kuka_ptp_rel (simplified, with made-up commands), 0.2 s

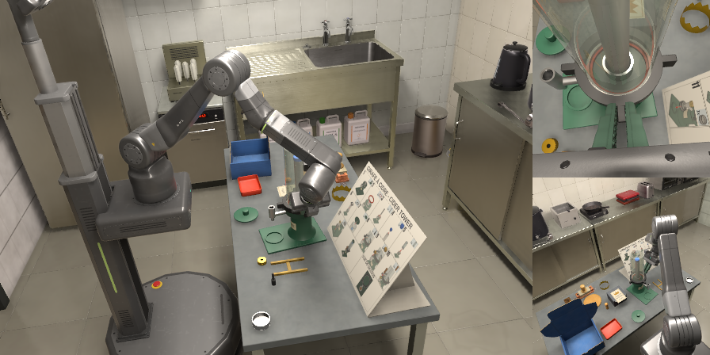R joints 31 59 64 30 81 45, 540 -225 147, -4 59 -80, 100 6 0, 9. Torso joints 465. Base. Camera 345 -1319 952, 6 85 -52, 99 -13 -8

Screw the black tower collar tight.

PTP_REL {A1 0.42, A2 -0.54, A3 1.63, A4 0.85, A5 -1.93, A6 0.92}
GRIP(0.0)
